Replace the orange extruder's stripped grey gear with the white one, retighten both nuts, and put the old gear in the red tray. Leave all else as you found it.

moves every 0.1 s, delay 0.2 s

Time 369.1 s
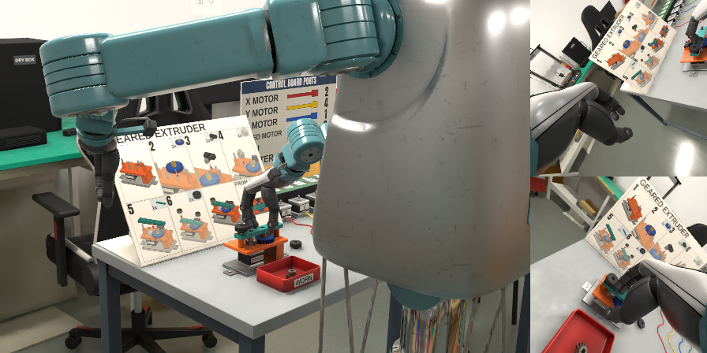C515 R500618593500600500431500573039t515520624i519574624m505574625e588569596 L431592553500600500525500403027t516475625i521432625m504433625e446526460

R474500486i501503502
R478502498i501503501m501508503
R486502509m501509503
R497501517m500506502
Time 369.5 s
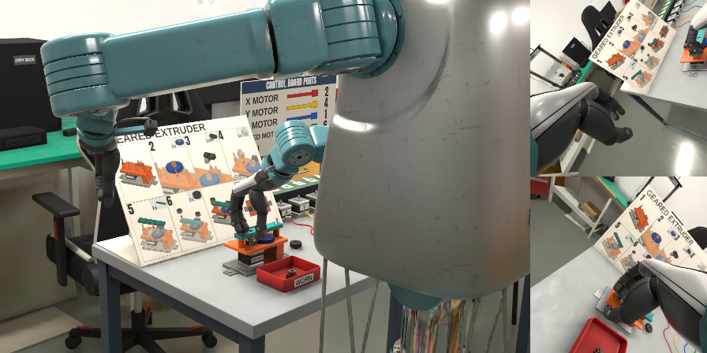C515 R492618585499600500431500572034t515520624i520571624m504567623e580570590 L431592553500600500525500403027t516475625i521432625m504433625e446526460

R506500520
R515500522
R522501521m499498500e521496515
R523501512m499495499
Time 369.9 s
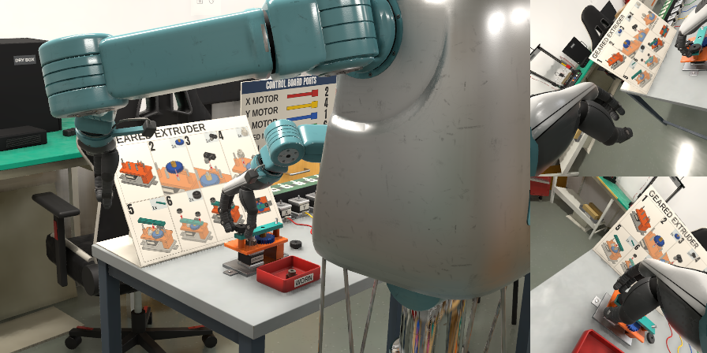C515 R489618590499600500430500571040t515520624i521573625m506578626e579569592 L430592553500600500525500403027t516475625i521432625m504433625e446526460

R523501504m499496499
R516501493i499492500m500497499
R508501485i499491499
R498501481
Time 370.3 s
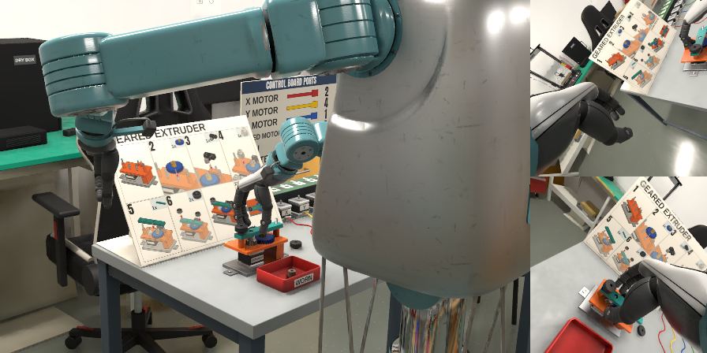C515 R498618597499600500430500572042t515520624i521579626m504575626e587568596 L430592553500600500525500403027t516475625i521432625m504433625e446526460

R489500477i501495499
R480500475i502497500
R476500482i502503501
R474501489i501504501
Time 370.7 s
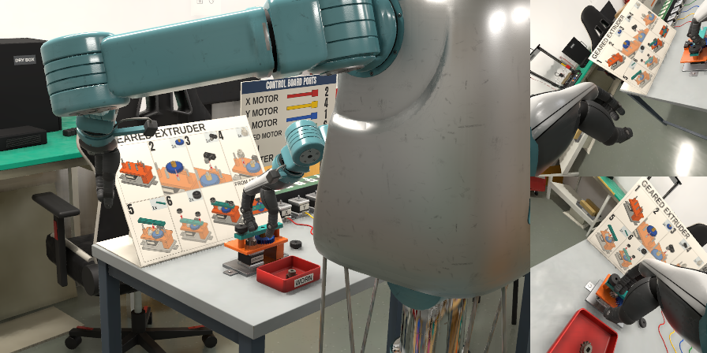C515 R499618590500600500431500572036t515520624i519567624m504574625e586570594 L431592553500600500525500403027t516475625i521432625m504433625e446526460

R480503502m501508503
R491502512i500503500m500508502
R500500517m500505501
R510500521i500501500m500502500e511495514
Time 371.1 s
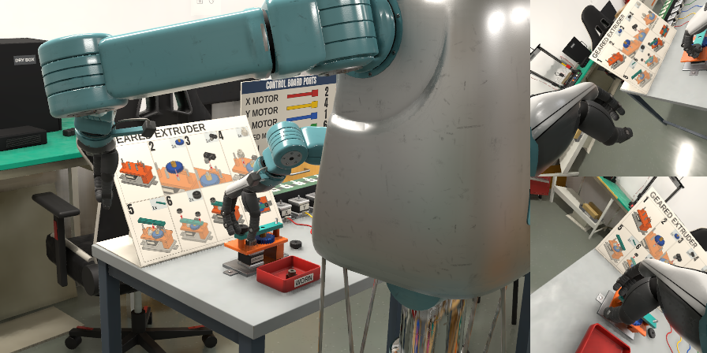C515 R490619586500600500430500572036t515520624i521572625m505572625e578570589 L430592553500600500525500403027t516475625i521432625m504433625e446526460

R517500523m499500500
R523501519m498495499
R524501510m498494499
R521501500i499493499m499497499
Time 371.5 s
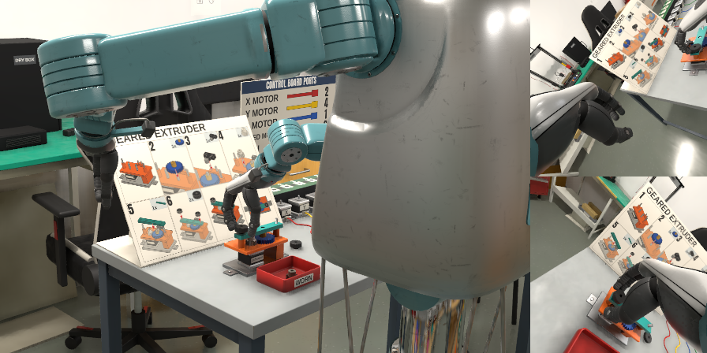C515 R491618593499600500430500571042t515520624i522575625m505579626e581568594 L430592553500600500525500403027t516475625i521432625m504433625e446526460

R514501490i499491499
R504501483i499491499m501499500
R495500478
R486500475i501494500
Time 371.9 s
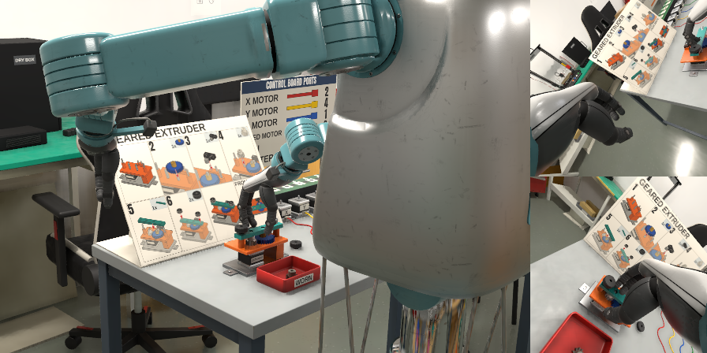C515 R499619595499600500431500572040t515520624i521577625m503573625e588569596 L431592553500600500525500403027t516475625i521432625m504433625e446526460

R478500476
R476501486i502503501
R476502493i501504500m501508502
R484503505i500504500m500510503
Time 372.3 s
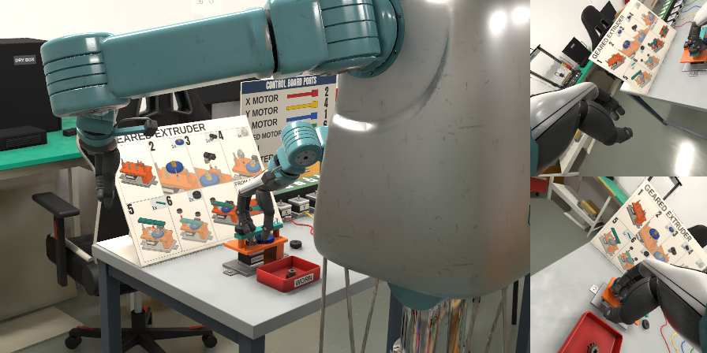C515 R496618588500600500431500572032t515520624i520568625m503566623e584571592 L431592553500600500525500403027t516475625i521432625m504433625e446526460

R493501513i500503500m500509502
R503499519m500504501e505494511
R512499524e513494515
R519501529e520495517
